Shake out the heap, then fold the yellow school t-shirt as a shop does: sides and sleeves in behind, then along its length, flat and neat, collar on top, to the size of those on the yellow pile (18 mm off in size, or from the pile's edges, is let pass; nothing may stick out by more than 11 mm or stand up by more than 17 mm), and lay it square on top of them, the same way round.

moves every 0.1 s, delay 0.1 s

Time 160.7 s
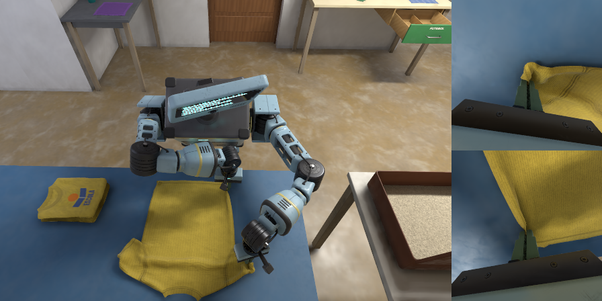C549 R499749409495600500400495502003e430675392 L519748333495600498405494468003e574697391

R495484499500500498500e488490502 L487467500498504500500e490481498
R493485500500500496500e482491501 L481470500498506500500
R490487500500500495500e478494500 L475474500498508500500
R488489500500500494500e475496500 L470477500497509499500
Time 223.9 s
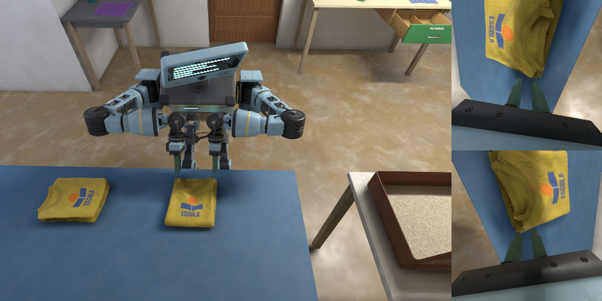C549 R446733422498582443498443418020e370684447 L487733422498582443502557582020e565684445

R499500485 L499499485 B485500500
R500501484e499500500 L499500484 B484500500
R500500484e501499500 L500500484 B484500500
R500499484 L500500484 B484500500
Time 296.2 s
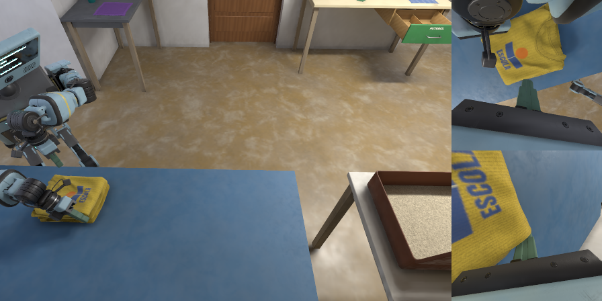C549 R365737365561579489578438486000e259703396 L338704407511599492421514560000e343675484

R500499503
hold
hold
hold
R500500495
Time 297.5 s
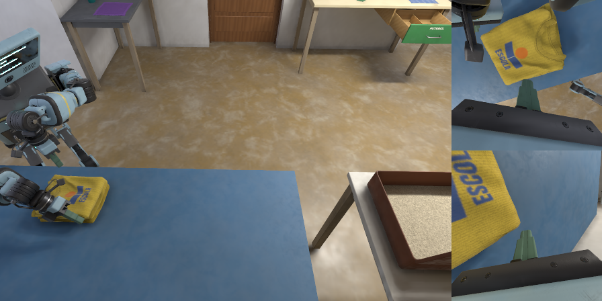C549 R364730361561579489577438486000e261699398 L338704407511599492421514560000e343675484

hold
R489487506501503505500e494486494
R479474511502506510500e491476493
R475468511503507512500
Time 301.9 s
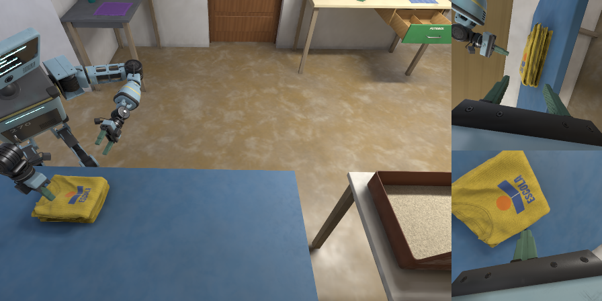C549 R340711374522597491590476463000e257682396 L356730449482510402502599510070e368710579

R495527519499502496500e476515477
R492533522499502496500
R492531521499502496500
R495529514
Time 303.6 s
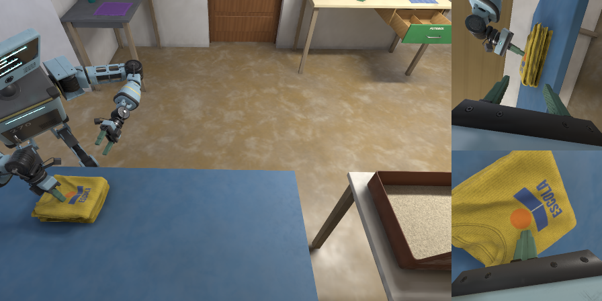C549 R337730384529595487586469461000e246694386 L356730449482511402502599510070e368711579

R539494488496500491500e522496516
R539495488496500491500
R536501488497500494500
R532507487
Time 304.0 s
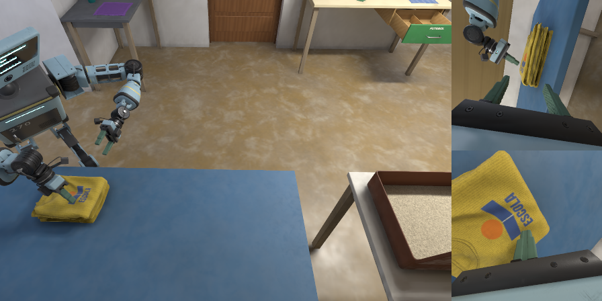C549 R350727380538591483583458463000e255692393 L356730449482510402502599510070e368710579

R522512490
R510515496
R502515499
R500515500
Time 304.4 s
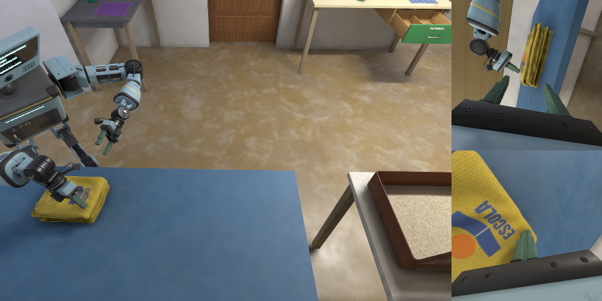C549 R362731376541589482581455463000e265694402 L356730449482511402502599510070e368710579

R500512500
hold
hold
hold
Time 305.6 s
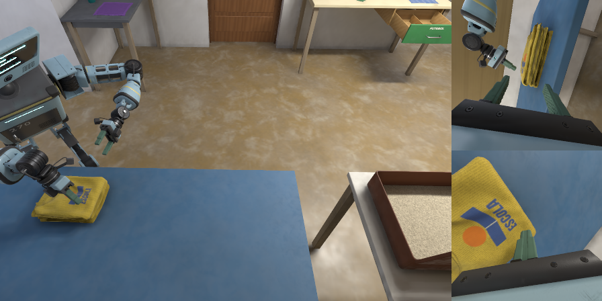C549 R358724377541589481581455463000e261692398 L355730449482511402502599510070e368710579

hold
R487485502502500504540e496487498
R474471505504500508540
R469464505504500510540
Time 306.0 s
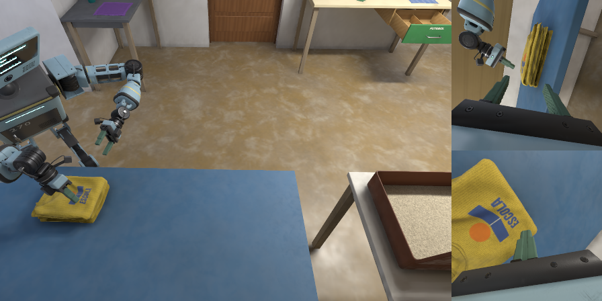C549 R355720378538591483583459462005e260690398 L356730449482511402502599510070e368710579

R470467506504500511540
R470466506505500510540
R469466506505500510540
R469467505505500510540
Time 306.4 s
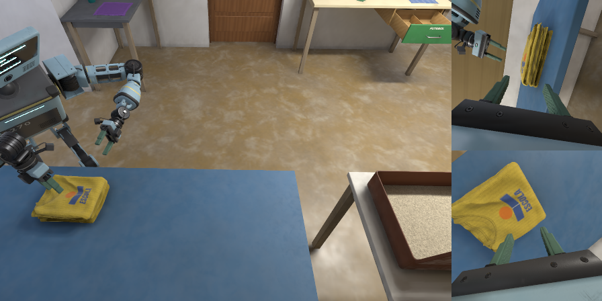C549 R341705381524597490588474460062e257680398 L356730449482511402502599510070e368710579

R472469505504500510540
R483481503502500506500
R495493502501500502500
R500500500
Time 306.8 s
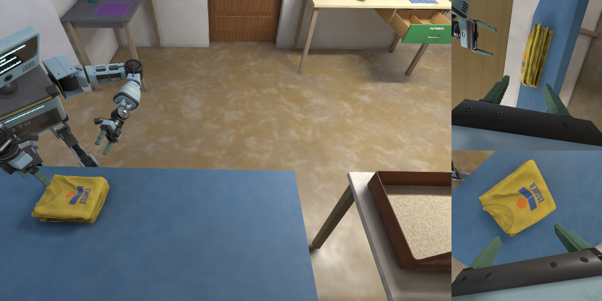C549 R331694383513599494590486459110e256673400 L355730449482510402502599510070e368710579

hold
hold
hold
R493507500500506501460
R487514500501513501460e486505484
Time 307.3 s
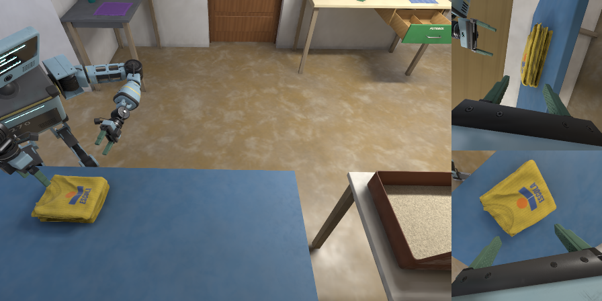C549 R331694383513599494590486458110e256673400 L356730449482511402502599510070e368710579

R484517500502516501460
R484516501502516501460
R485515501502515502460
R485516500502515502472
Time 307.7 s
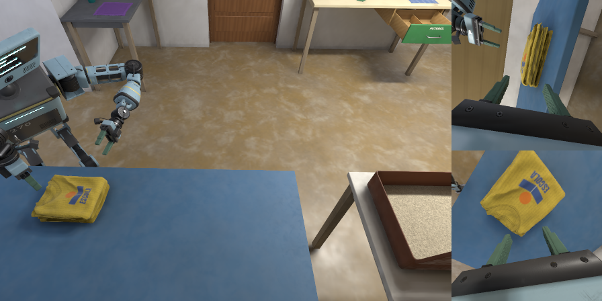C549 R324701383510599494578489438057e249676393 L356730449482511402502599510070e368711579

R485516500502516501500e484505488
R484516501502516501500e483500489
R484516501502515502500e486501491
R485516501502515502500
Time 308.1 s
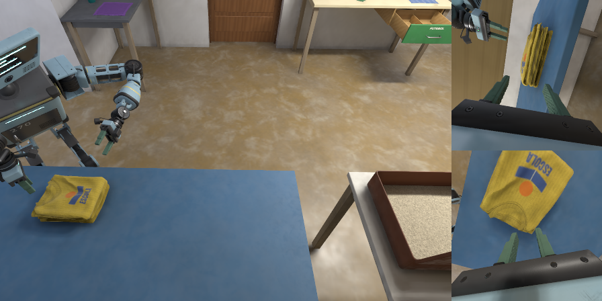C549 R318709383506600494561492421036e242679387 L355730449482511402502599510070e368710579

R485516501502515502500
R484516501501515501500
R484516501501516501500
R485516501502516502500
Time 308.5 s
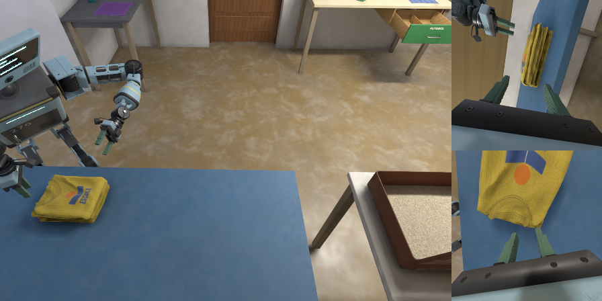C549 R311716383503600495541494409036e236682383 L356730449482511402502599510070e368711579

R489517501502514501500
R492518500502513500500
R493518500502514500500
R493519500502514501500
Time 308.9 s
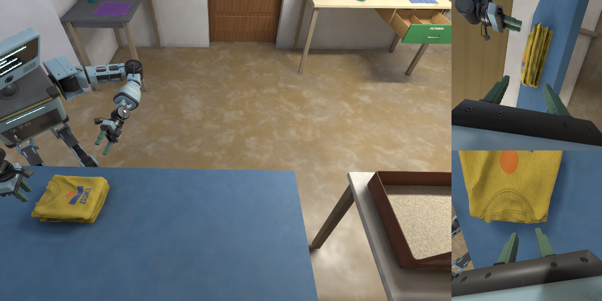C549 R306724384501600498519498402036e231686380 L356730449482511402502599510070e368711579

R494518500502513501500
R494520500501512500500e491508496
R496526500500508500500e494508497
R499530501
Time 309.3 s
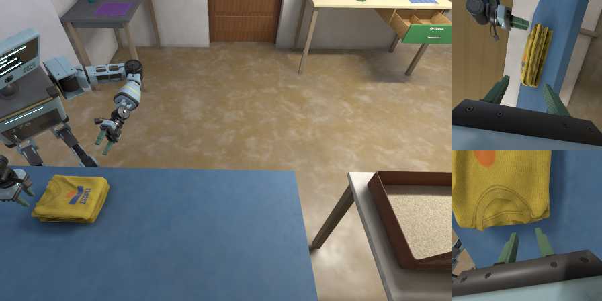C549 R303732384500600499500499400036e228690378 L356730449482511402502599510070e368711579

R500521501
hold
hold
hold
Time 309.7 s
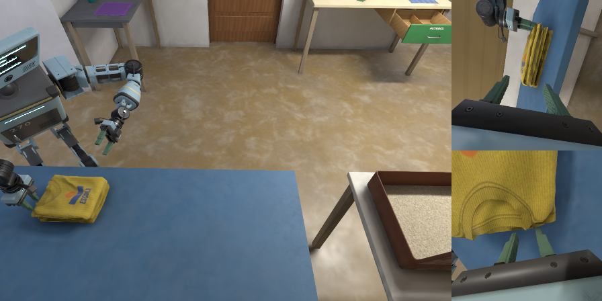C549 R303740384500600500499500400036e227694378 L356730449482511402502599510070e368710579

R500500499
hold
R501501500
R503502500
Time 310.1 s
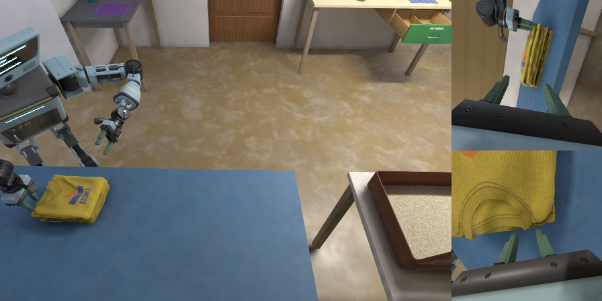C549 R303740384500600500499500400036e227694378 L356730449482511402502599510070e368710579

R505503500
R505502500
R505501500
R506500500
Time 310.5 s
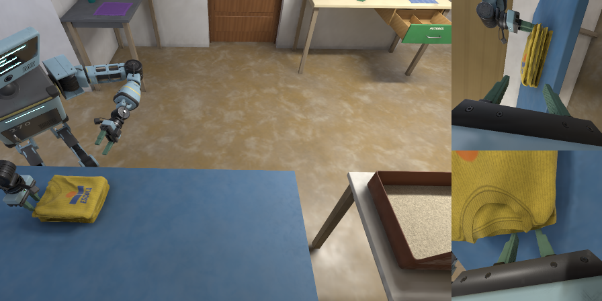C549 R305740383500600499499499400036e229694378 L355730449482511402502599510070e368710579

R507500500
R506500500
R505501500
hold
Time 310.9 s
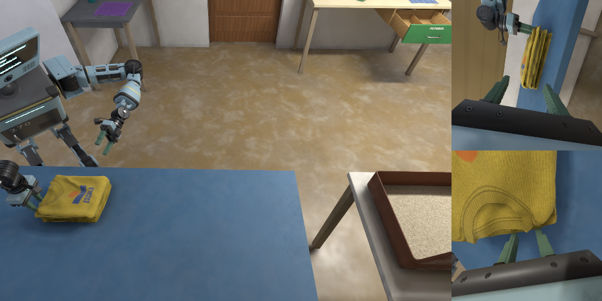C549 R308740383500600500499500400036e231694379 L356730449482511402502599510070e368710579

hold
R500500500
hold
R497499500
R493499500
R490498500
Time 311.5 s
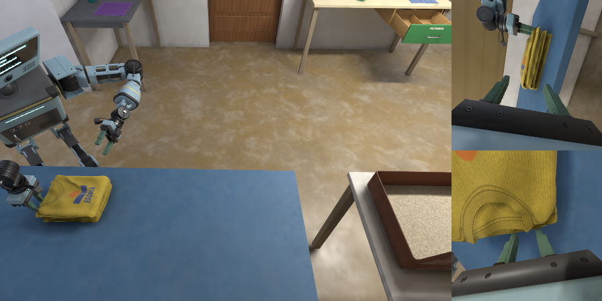C549 R308740384500600500500500400036e231694379 L356730449482511402502599510070e368710579

R489498500
R492498500
R496499501
hold
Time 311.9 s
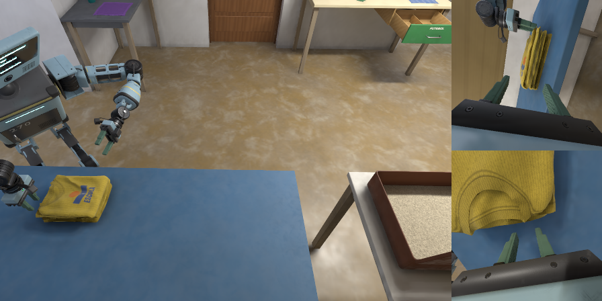C549 R304740384500600499500499400036e228694378 L355730449482511402502599510070e368710579

hold
R499488500501500500540
R498475500501500500540
R498469501500500500540
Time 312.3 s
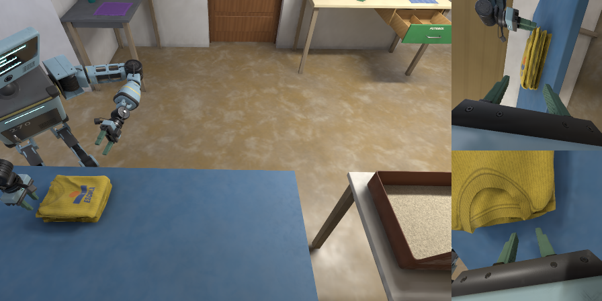C549 R303738384500600500500500400044e227694378 L356730449482511402502599510070e368710579

R499470502500500500540e499484502
R505468505499500496537e499483503
R510464508499500492500e501484503
R514461510500500490500e502484504
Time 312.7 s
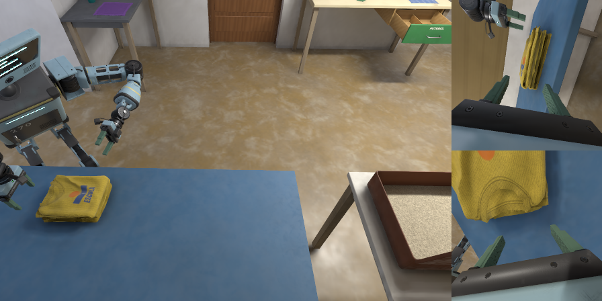C549 R303724385503600500499500400102e227687379 L356730449482511402502599511070e368711579

R514463510500500491500e503484505
R515462510500500491500
R514462510499500490500
R514462511499500490500
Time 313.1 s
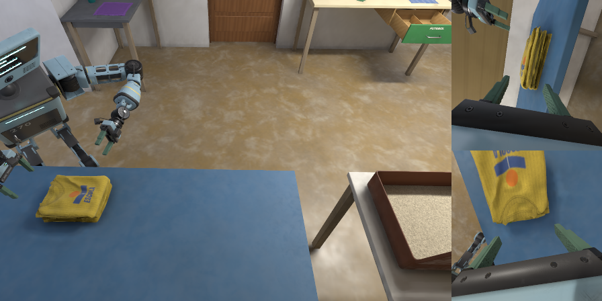C549 R308709389515599499500499400110e229680381 L355730449482511402502599510070e368711579

R513464510500500491500
R509478505500500494500
R503493501500500498500
hold
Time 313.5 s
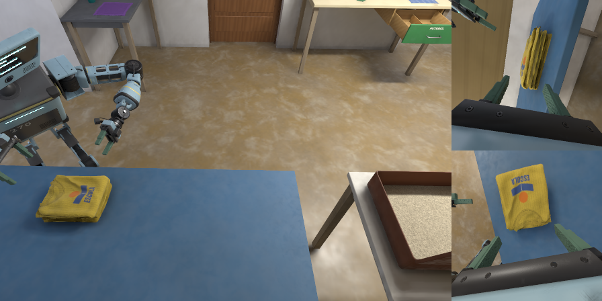C549 R314693393529596499499499400110e230675383 L356730449482511402502599510070e368711579

hold
L505497493504497505460
L509494486509494509460
L510493482511493511460
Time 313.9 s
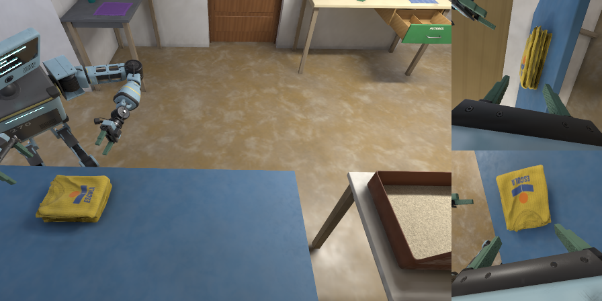C549 R315693393529596499499499400110e230675383 L356729448484512402499599513069e369710578

L510494482511493511460
L510494483511493511460
L510493483510493511500
L510494483510493511500
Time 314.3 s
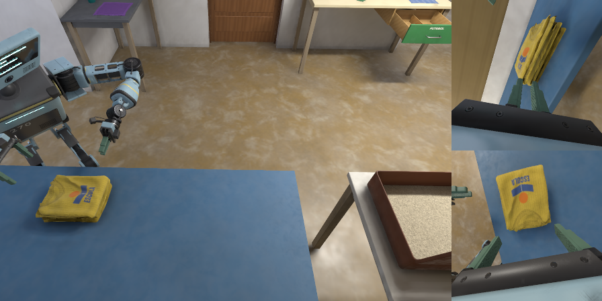C549 R314693393529596499499499400110e230675383 L361726440490526404480594527011e373701569

L510494483511492511500
L510493484511492511500
L510493484511493511500
L510494484510493511500
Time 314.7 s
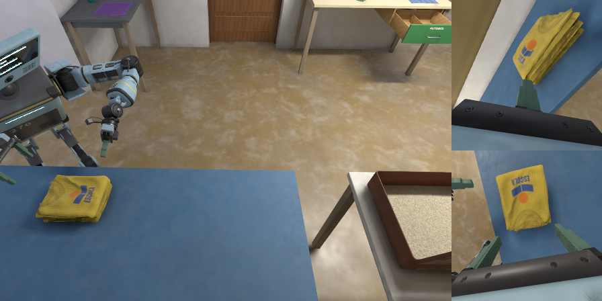C549 R314693393529596499499499400110e230675383 L365723433496540408461584538000e374693560

L509493484510493511500e500484477
L510493484511493511500e499483476
L509494484511493511500e498485474
Re498499500 L507499484510491510500
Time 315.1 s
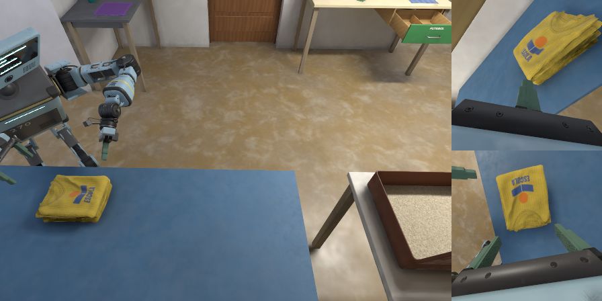C549 R314693393529596499499499400110e230674383 L370720426497553415443569545000e375685549

L506502484509489508500
L506503484509488508500
L506506484510488508500
L506505483509489508500
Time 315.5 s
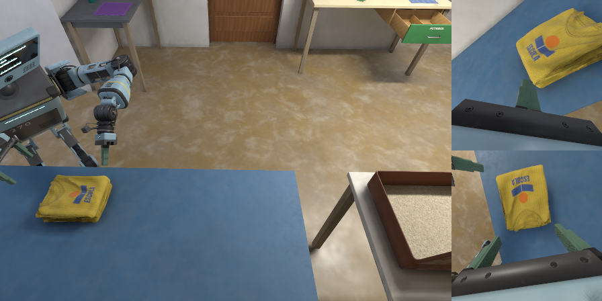C549 R314693393529596499499499400110e230674383 L372720419501565424427552544000e373680538

L506505484509489508500
L506505485510489508500
L505505484510489508500
L505505484509488508500
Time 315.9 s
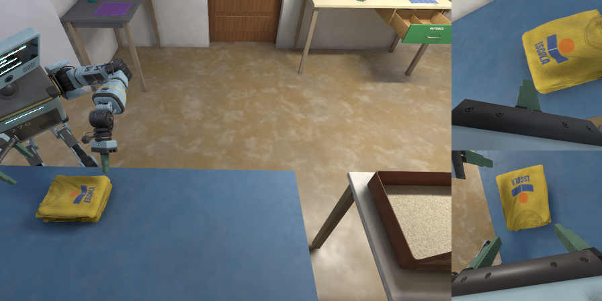C549 R314693393529596499499499400110e230674383 L375722412504576435414536537000e370678525

L505505485509488508500
L505504485509489508500
L505504484509489508500
L505505484510488508500
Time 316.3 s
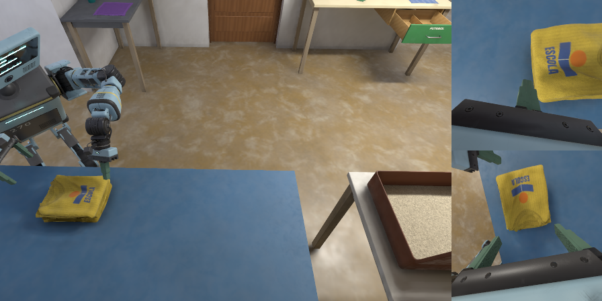C549 R314693393529596499499499400110e230674383 L377724405504584446405520525000e365678511

L504505485510488508500
L504503486508490507500
L504503488507491506500
L503510490506493505500
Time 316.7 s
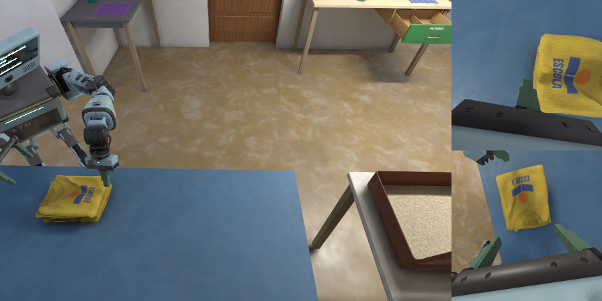C549 R314693393529596499499499400110e230674383 L379726398500591459401505511000e356682494

L501526491503496503500
L501540493
L501544494
L500537495
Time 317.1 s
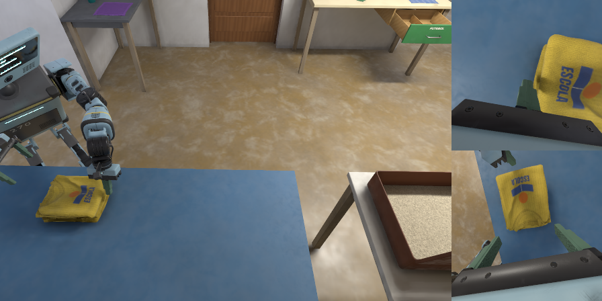C549 R314693393529596499499499400110e230674383 L379734394498593464400499504000e349690484

L500519497
L500504499
hold
hold
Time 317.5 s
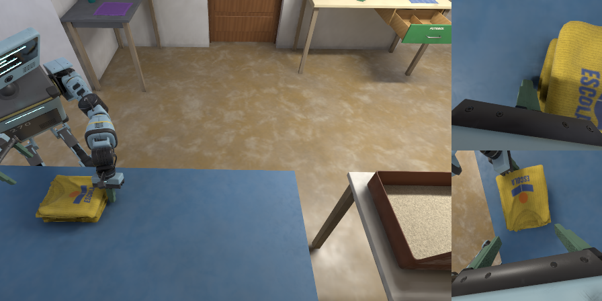C549 R314693393529596499499499400110e230674383 L379746393498593464400500504000e349696483

L496500500e502493503
L491500500e505491506
L492499501
L494500501
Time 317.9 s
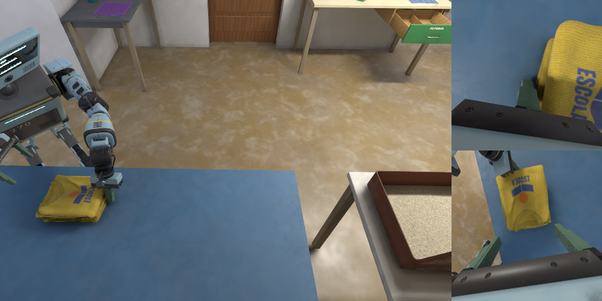C549 R314693393529596499499499400110e230674383 L378746393499593464400500504000e350693484

L496500500
L495500500
L494500500
L495500500
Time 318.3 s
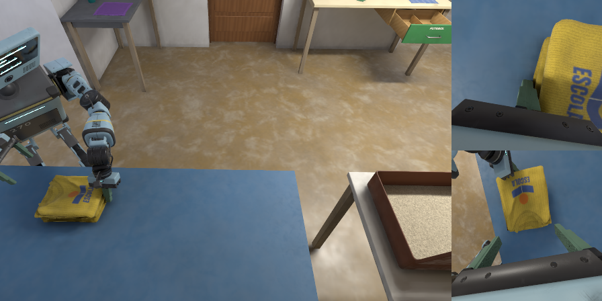C549 R315693393529596499499499400110e230674383 L375746393498593464400500504000e351692486

L497500500
hold
hold
L507498500
